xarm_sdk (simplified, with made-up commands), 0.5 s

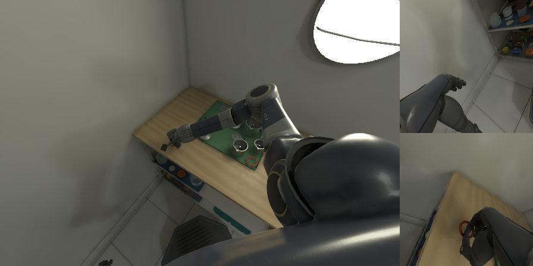R 545 -82 820, 0 0 -100, 96 27 0, 0, tips 17 37 106, 19 52 108, 6 43 68, -10 40 61, -21 40 55. L 140 364 633, 0 0 -100, -100 -10 0, 96, tips 15 12 123, 21 -106 124, 4 -106 125, -13 -107 122, -28 -104 102. Base. Camera 100 -30 1493, 55 -25 -80, -41 -91 0
right.set_servo_cartesian([544.6, -82.1, 820.1, 180.0, -0.1, 105.9])
right.set_gripper_position(0)
right.move_thumb(17.2, 37.0, 106.4)
right.move_index(19.0, 52.3, 108.3)
right.move_middle(6.3, 43.4, 68.2)
right.move_ring(-9.5, 40.1, 60.6)
right.move_little(-20.8, 39.7, 54.6)
left.set_servo_cartesian([139.9, 363.5, 632.8, -179.9, -0.3, -84.4])
left.set_gripper_position(850)
left.move_thumb(15.0, 12.0, 123.1)
left.move_index(21.1, -105.7, 124.2)
left.move_middle(4.0, -106.2, 125.3)
left.move_ring(-12.6, -106.9, 121.5)
left.move_little(-28.2, -104.4, 102.2)
base.move(0.0, 0.0, 0.0)

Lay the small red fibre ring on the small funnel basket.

right.set_servo_cartesian([560.8, -173.8, 857.5, 181.6, -0.2, 86.8])
right.move_thumb(18.1, 42.2, 103.4)
right.move_index(20.0, 46.5, 105.0)
right.move_middle(6.3, 43.4, 64.0)
right.move_ring(-9.5, 40.6, 57.8)
right.move_little(-21.1, 41.0, 51.1)
left.set_servo_cartesian([139.9, 363.4, 632.9, -179.9, -0.3, -84.4])
base.move(0.0, 0.3, 0.0)
